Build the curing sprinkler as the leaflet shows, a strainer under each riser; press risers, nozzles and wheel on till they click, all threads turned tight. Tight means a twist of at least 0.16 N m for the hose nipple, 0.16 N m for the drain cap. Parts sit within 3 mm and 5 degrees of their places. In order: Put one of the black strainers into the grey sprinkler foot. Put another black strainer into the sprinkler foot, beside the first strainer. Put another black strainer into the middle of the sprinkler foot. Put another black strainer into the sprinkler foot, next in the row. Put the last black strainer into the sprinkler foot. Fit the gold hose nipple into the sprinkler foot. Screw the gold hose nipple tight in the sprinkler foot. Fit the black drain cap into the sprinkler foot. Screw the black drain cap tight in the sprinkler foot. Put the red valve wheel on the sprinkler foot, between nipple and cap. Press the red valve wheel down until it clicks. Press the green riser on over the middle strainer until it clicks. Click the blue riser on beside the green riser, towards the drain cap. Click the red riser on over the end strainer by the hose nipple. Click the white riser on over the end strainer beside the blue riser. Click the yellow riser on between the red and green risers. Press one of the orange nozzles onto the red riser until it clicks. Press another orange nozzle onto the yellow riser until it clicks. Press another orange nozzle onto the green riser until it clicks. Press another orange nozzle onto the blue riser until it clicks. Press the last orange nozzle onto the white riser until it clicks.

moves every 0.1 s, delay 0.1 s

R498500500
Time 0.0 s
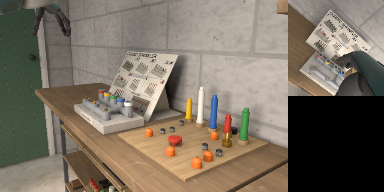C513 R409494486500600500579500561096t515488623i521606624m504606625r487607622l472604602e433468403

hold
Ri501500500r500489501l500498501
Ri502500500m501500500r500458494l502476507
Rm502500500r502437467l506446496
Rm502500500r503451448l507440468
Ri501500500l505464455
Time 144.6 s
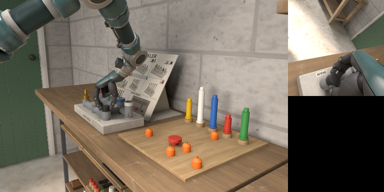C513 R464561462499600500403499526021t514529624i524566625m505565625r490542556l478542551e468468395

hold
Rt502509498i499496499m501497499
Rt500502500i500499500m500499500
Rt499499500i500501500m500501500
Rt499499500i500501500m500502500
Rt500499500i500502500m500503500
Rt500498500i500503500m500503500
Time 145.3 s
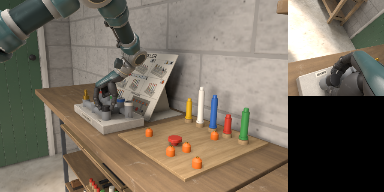C513 R464561462499600501403499526026t515527624i524568625m506567625r490543556l478542551e468468394

Rt500493500i500506500m500506500r500498502l500499502
Ri500504500r500498504
Rm500504500r500498506l501498505
Ri500501500r500499505l500499504
Rl500500503
Rm501500500r500500502l500500502
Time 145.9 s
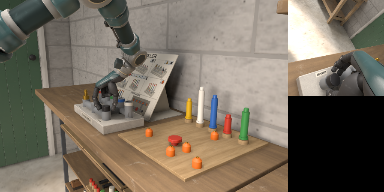C513 R464561462499600501403499526038t515520624i524573625m506573625r490540562l478540556e468468394

R499500499500496500500r500500502
R499499499500486500500r500500502l501500501
R499499500500474499500r500500502l501500501
R500499500500460499500
R499500500500451500500
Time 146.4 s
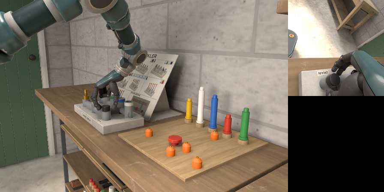C513 R464561463500600501400500501039t515520624i524574625m507573625r490540566l479540558e469470397

R498500500500446500500l500499501
R498500499500446500500
R498500498499446500500
R499500498499446499500
R499500499500446499500
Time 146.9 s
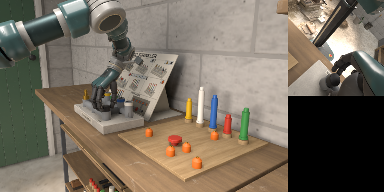C513 R463561463498600500439499420039t515520624i524574625m507573625r490540566l478539560e471481409

R499499499501446500500e489491516
R499499499500446500500e486482512
R498498498500446499500
R498499498500447500500
R499499499501447500500
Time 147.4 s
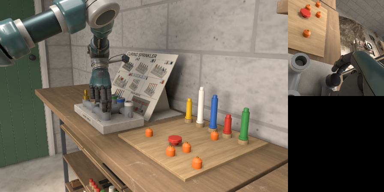C513 R463561463499600500521500402039t515520624i524574625m507573625r490540566l478539560e467478415

R500499499501446500500
R499499498501446499500
R499499498500446499500
R499499499500447499500
R500499499500447500500
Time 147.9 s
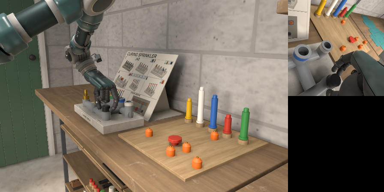C513 R463561463499600500595501469039t515520624i524574625m507573625r490540566l478539560e467470406

R499499498501446500500
R499498498501446500500
R499498498501446499500
R500499499501447499500
R500500499500448500500
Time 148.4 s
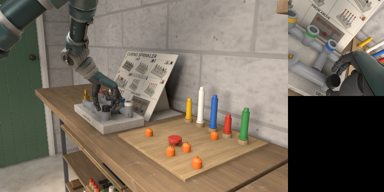C513 R463561462499600500586500551039t515520624i524574625m507573625r490540566l478539560e465462387

R500499499500453500500
R501498499501457500500e481478501
R501498500501463500500
R501499500501469500500
R500499501501480500500
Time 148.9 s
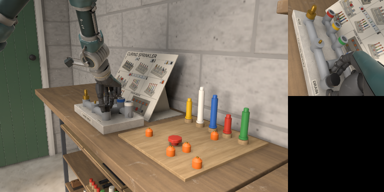C513 R463561462500600500517500598039t515520624i524574625m507573625r490540566l478539560e457452381

R500500500500491501500
hold
hold
Rt500501500i500499500
Rt500507500i500494500m500494500
Rt500511500i500489500m500489500
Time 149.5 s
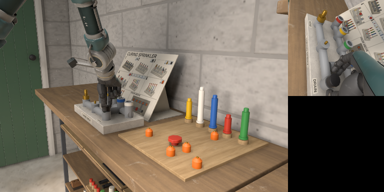C513 R463561462499600500505500600039t515520624i524574625m507573625r490540566l478539560e452449388

Rt501506499i500498500m500498500r500500499
Rt501514496i499494498m499494498r500500497l501501498
Rt502523492i498490497m499490496
Rt502525492i498488497m499489496r500500497l501500497
R500498500501507499500t503524492m500489496r500500497l501500498
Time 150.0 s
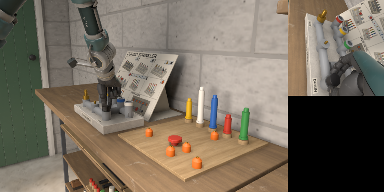C513 R463561462499600500505500600022t515529624i524566625m506566625r490540564l479540558e453449387

R500497500500518499500i498488497r500500497l500500498
R500498500500531500500t503525491r500500497l500500498e522521475
R500499500500542500500t502525491r500500497l500500498e524525483
R499498500500549500500
R499499500500552499500r500501498l500501498
